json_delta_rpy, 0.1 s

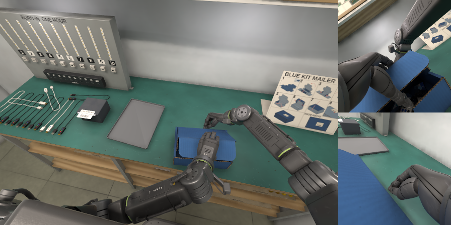R 574 -74 862, -32 37 -87, 81 58 -5, 0, tips 12 41 102, 18 42 105, 4 42 105, -11 42 102, -23 44 92. L 417 -91 956, 49 -21 -85, -85 12 -52, 81, tips 13 13 102, 17 -84 105, 3 -88 105, -11 -88 102, -24 -87 86. Base. Head 12 50. Camera 127 15 1478, 63 13 -77, 21 -98 0

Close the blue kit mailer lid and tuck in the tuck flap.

{"right": {"thumb": {"thumb_x": -1.5, "thumb_y": -8.8, "thumb_z": 4.7}, "index": {"index_x": 0.9, "index_y": 4.8, "index_z": 2.4}, "middle": {"middle_x": -0.4, "middle_y": 2.8, "middle_z": 1.8}}, "left": {"position": {"x": 5.3, "y": 0.5, "z": -3.9}, "rotation": {"roll": 0.1, "pitch": 0.0, "yaw": -1.2}, "grip": 0.90, "thumb": {"thumb_x": -0.1, "thumb_y": -2.3, "thumb_z": 0.2}, "index": {"index_x": 0.0, "index_y": 0.9, "index_z": 0.3}, "middle": {"middle_x": 0.0, "middle_y": 1.2, "middle_z": 0.0}, "ring": {"ring_x": 0.0, "ring_y": 3.4, "ring_z": 0.0}, "little": {"little_x": 0.1, "little_y": 1.7, "little_z": 0.8}}}
